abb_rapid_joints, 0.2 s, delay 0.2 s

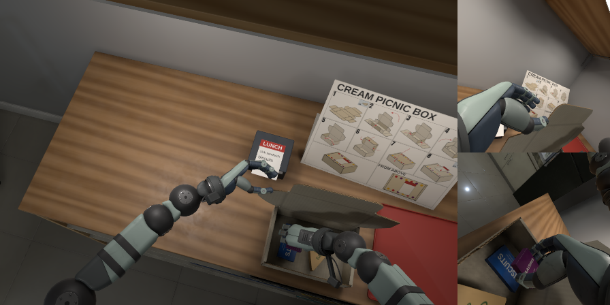R joints 121 9 34 87 -2 -26 -81, 536 11 950, 13 0 -99, 4 100 0, 37, tips 13 11 105, 18 61 105, 3 61 105, -11 60 102. L joints 105 53 67 90 -5 -18 1, 620 117 1145, 0 -98 -17, -100 0 0, 27, tips 12 -20 104, 18 -59 105, 4 -59 105, -10 -59 102. Torso joints 736. Base. Camera 353 148 1952, 36 9 -93, 25 -97 0
T_ROB_R: MoveAbsJ [120.8,9.0,33.9,86.9,-2.4,-25.5,-81.2], vmax, fine, tool0;
T_ROB_R: g_MoveTo 37.1;
T_ROB_R: Set_thumb [13.4,11.2,104.6];
T_ROB_R: Set_index [17.9,60.9,105.4];
T_ROB_R: Set_middle [3.0,60.9,105.4];
T_ROB_R: Set_ring [-11.1,60.0,101.9];
T_ROB_L: MoveAbsJ [105.2,53.1,66.8,90.2,-5.5,-17.5,0.8], vmax, fine, tool0;
T_ROB_L: g_MoveTo 26.7;
T_ROB_L: Set_thumb [12.2,-19.9,104.3];
T_ROB_L: Set_index [17.5,-59.0,105.4];
T_ROB_L: Set_middle [3.8,-59.3,105.1];
T_ROB_L: Set_ring [-10.2,-59.5,101.8];
Set_torso [736.4];
Set_base [0.0,0.0,0.0];

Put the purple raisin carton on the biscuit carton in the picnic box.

T_ROB_R: MoveAbsJ [113.9,8.1,32.9,84.9,-3.3,-21.4,-84.6], vmax, fine, tool0;
T_ROB_R: g_MoveTo 22.6;
T_ROB_R: Set_thumb [13.4,20.2,103.6];
T_ROB_R: Set_index [16.9,55.9,104.4];
T_ROB_R: Set_middle [3.2,56.2,104.2];
T_ROB_R: Set_ring [-10.1,60.0,101.9];
T_ROB_L: MoveAbsJ [105.4,53.1,66.8,90.3,-5.3,-17.5,0.9], vmax, fine, tool0;
T_ROB_L: g_MoveTo 26.6;
T_ROB_L: Set_thumb [12.0,-19.8,104.2];
T_ROB_L: Set_index [17.5,-58.9,104.6];
T_ROB_L: Set_middle [3.8,-59.3,105.2];
T_ROB_L: Set_ring [-10.2,-60.1,101.9];
Set_torso [735.1];
Set_base [0.1,-0.1,0.0];
